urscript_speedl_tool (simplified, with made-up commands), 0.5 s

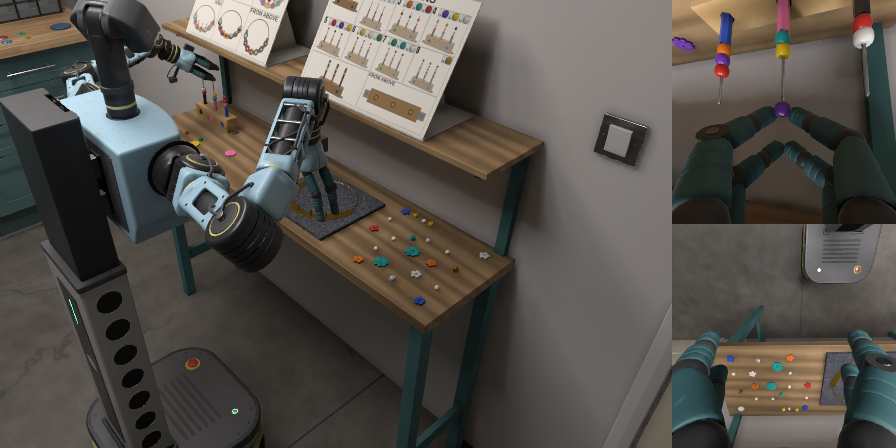R -56 635 974, 0 100 0, -67 0 74, 112, tips 19 -66 131, 19 66 131, -19 66 131, -19 -66 131. L -416 720 1889, 76 55 36, -43 1 90, 9, tips 18 11 131, 19 -14 131, -19 -7 129, -19 8 129. Base. Camera 1706, 0 58 81, 100 -1 0

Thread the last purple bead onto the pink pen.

right: speedl(in_tool([0.000, 0.000, 0.000, 0.00, 0.00, 0.00]), a=5)
right: rq_move(0)
right: set_thumb([0.000, 0.000, 0.000])
right: set_index([0.000, 0.000, 0.000])
right: set_middle([0.000, 0.000, 0.000])
right: set_ring([0.000, 0.000, 0.000])
left: speedl(in_tool([-0.009, 0.068, -0.007, -0.01, 0.00, 0.01]), a=5)
left: rq_move(255)
left: set_thumb([0.002, 0.001, 0.000])
left: set_index([0.000, 0.000, 0.000])
left: set_middle([0.000, 0.000, 0.000])
left: set_ring([0.000, 0.000, 0.000])
set_base([0.000, 0.000, 0.000])
